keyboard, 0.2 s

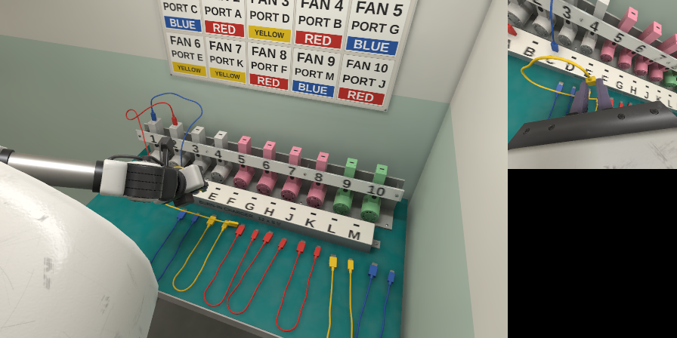R -141 559 590, 27 70 67, 91 -42 8, 16. Base. Camera 691, -1 65 76, 100 1 0

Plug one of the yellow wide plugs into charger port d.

> a28 f25 w22 i4 e10 j9 x16
